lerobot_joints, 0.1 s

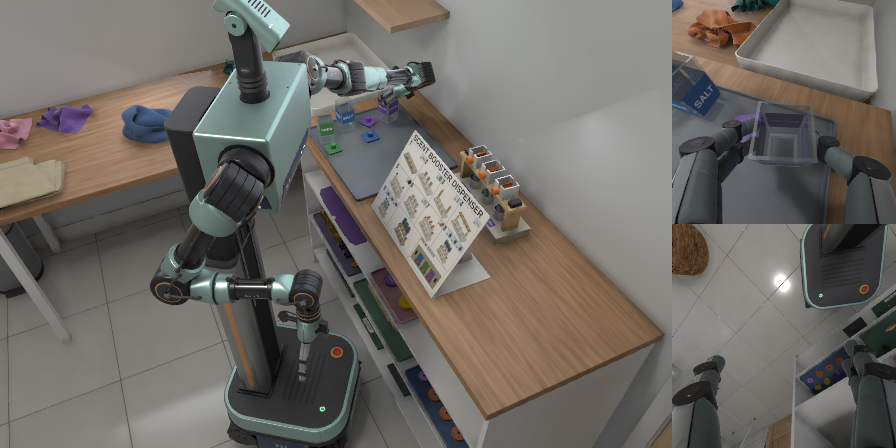R joints -40 8 135 0 -95 -80, 206 -279 40, 0 -11 -99, 9 99 -11, 126, tips 0 -75 146, 12 74 147, -12 74 147. L joints 18 54 37 9 -87 -163, 234 817 107, -57 42 -71, 61 80 -1, 50, tips 0 34 145, 12 -34 146, -12 -33 146. Torso joints 830. Base. Camera 510 -1037 1315, -19 68 -71, 97 22 -6
{"right_j1.pos": -40.1, "right_j2.pos": 7.9, "right_j3.pos": 135.0, "right_j4.pos": -0.3, "right_j5.pos": -94.9, "right_j6.pos": -79.9, "right_grip.pos": 100, "right_thumb_x.pos": 0.0, "right_thumb_y.pos": -74.9, "right_thumb_z.pos": 145.6, "right_index_x.pos": 11.5, "right_index_y.pos": 73.7, "right_index_z.pos": 146.7, "right_middle_x.pos": -11.5, "right_middle_y.pos": 73.7, "right_middle_z.pos": 146.7, "left_j1.pos": 18.4, "left_j2.pos": 54.3, "left_j3.pos": 37.1, "left_j4.pos": 8.9, "left_j5.pos": -87.5, "left_j6.pos": -162.6, "left_grip.pos": 40, "left_thumb_x.pos": 0.0, "left_thumb_y.pos": 33.6, "left_thumb_z.pos": 145.2, "left_index_x.pos": 11.5, "left_index_y.pos": -33.6, "left_index_z.pos": 146.4, "left_middle_x.pos": -11.5, "left_middle_y.pos": -33.5, "left_middle_z.pos": 146.3, "t1.pos": 830.1, "forward.pos": 0.0, "left.pos": 0.0, "turn_left.pos": 0.0}

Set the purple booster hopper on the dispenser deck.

{"right_j1.pos": -40.2, "right_j2.pos": 8.1, "right_j3.pos": 135.0, "right_j4.pos": -0.2, "right_j5.pos": -94.8, "right_j6.pos": -79.8, "right_grip.pos": 100, "right_thumb_x.pos": 0.0, "right_thumb_y.pos": -74.9, "right_thumb_z.pos": 145.6, "right_index_x.pos": 11.5, "right_index_y.pos": 73.6, "right_index_z.pos": 146.8, "right_middle_x.pos": -11.5, "right_middle_y.pos": 73.6, "right_middle_z.pos": 146.8, "left_j1.pos": 16.1, "left_j2.pos": 56.1, "left_j3.pos": 41.2, "left_j4.pos": 11.6, "left_j5.pos": -90.3, "left_j6.pos": -161.8, "left_grip.pos": 28, "left_thumb_x.pos": 0.0, "left_thumb_y.pos": 8.9, "left_thumb_z.pos": 138.3, "left_index_x.pos": 11.5, "left_index_y.pos": -13.8, "left_index_z.pos": 142.4, "left_middle_x.pos": -11.5, "left_middle_y.pos": -13.7, "left_middle_z.pos": 142.4, "t1.pos": 830.1, "forward.pos": 0.0, "left.pos": 0.0, "turn_left.pos": 0.0}
